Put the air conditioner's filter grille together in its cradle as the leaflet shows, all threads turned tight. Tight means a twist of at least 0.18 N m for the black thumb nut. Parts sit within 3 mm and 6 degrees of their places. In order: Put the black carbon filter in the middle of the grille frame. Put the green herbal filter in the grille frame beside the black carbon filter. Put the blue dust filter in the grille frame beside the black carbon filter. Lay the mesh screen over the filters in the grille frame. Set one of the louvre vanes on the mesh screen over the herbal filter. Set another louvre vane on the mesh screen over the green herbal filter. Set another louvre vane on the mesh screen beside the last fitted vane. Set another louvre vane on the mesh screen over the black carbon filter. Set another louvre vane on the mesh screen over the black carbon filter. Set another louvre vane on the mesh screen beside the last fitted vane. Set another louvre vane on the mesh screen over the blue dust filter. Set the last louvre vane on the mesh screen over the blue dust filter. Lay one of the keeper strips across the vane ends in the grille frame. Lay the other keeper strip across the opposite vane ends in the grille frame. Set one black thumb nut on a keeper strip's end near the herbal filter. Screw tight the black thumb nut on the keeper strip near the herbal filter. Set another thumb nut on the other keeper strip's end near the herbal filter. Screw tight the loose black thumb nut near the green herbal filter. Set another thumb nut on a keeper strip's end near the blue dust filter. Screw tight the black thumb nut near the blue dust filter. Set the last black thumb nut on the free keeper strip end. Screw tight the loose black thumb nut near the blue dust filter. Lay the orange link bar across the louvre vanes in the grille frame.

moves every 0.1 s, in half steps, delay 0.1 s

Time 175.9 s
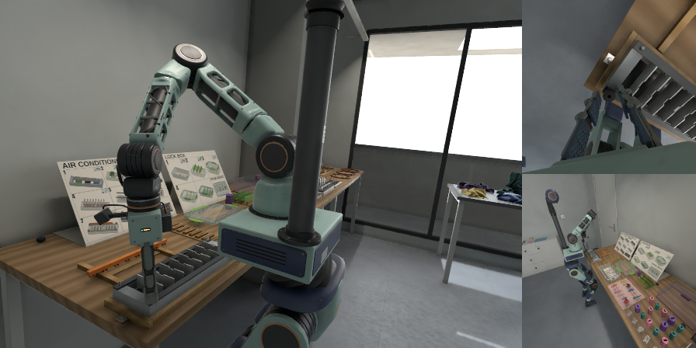C510 R449591393507600503462500593036e447464457

R503500501496500510500
R503500501497500508500
R502500499
R502500499498500501500
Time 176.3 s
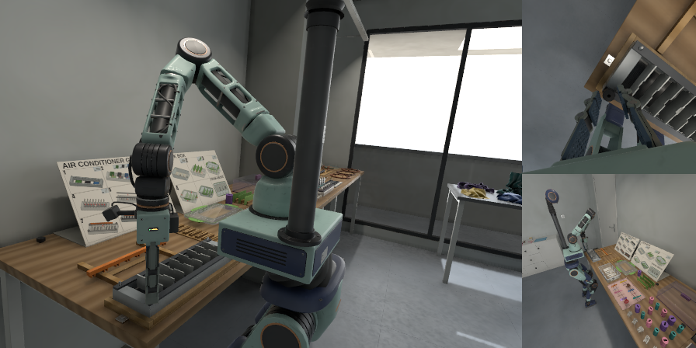C510 R449591393500600500462500593036e450460456

hold
hold
R498500501500500500464
hold
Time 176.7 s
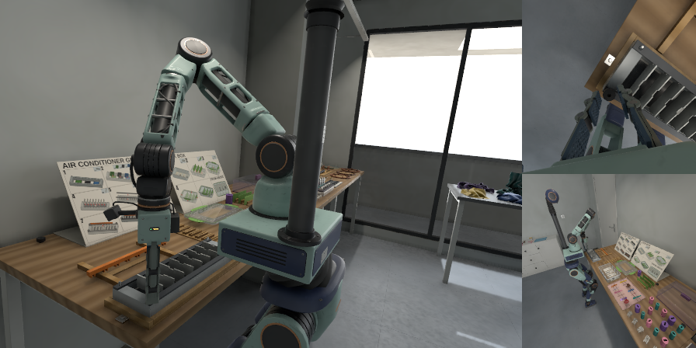C510 R450591393500600500462500593036e450460457

R500500500
hold
hold
hold
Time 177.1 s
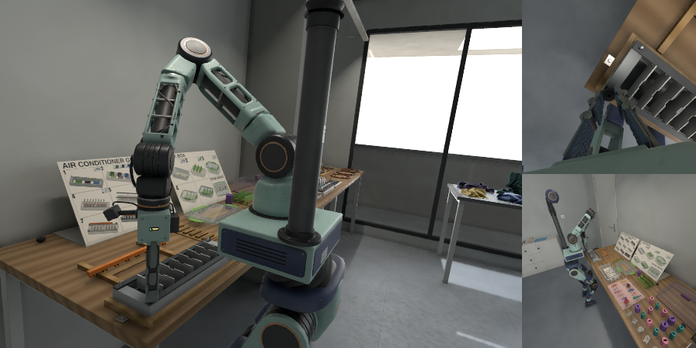C510 R449591393500600500462500593023e450460457

hold
R500502500
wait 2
R500502500500524500500
R500502500500552500500
R500504500500582500500
R500504500500604500500
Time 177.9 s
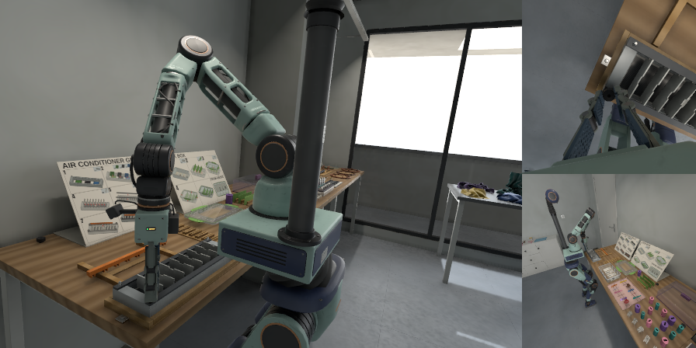C510 R449591393500600500480500598023e451459455

R499504498500614500500e511478469
R499504498499618498500
R499504498499618498500
R499504498500616500500
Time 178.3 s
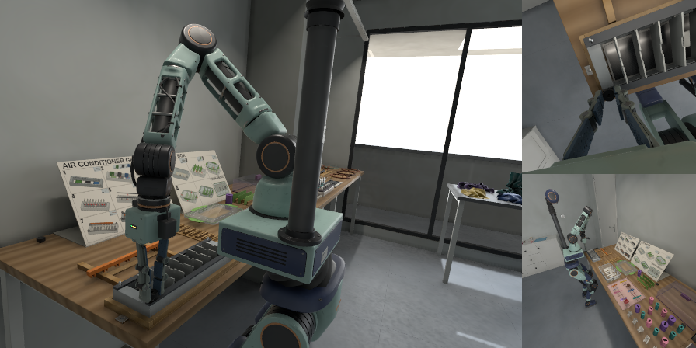C510 R449591393500600500559500581023e454453449

R499504498500618500500
R499504498499616498500
R499504498499618498500e519482462
R499504498500618500500
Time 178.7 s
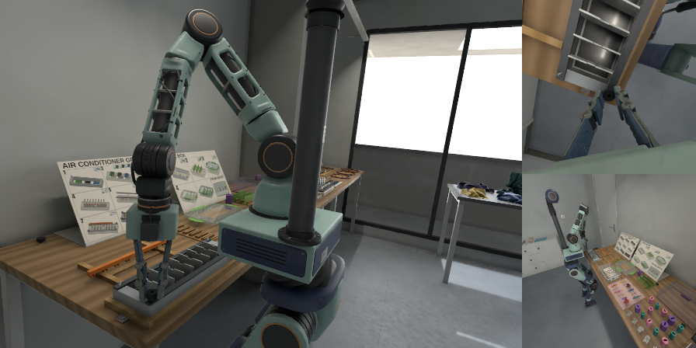C510 R449591393500600500600500507023e459447440

R499504498500618500500
R499504498500618500500e515486463
R499504498500618500500
R499504498497618499500
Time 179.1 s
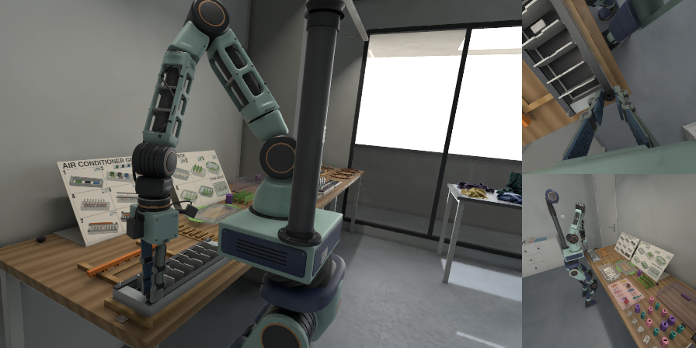C510 R450591393500600500569500427023e464443432

R499504498498618501500
R499504498500616500500
R499504498499618498500
R499504498498618501500
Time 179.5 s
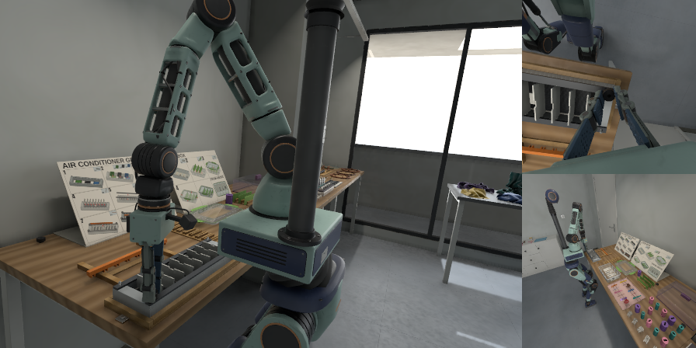C510 R450591393500600501487501401023e468441424

R499504498498620501500
R499504498498616501500
R500504500498618501500e513498473
R500504500498618501500
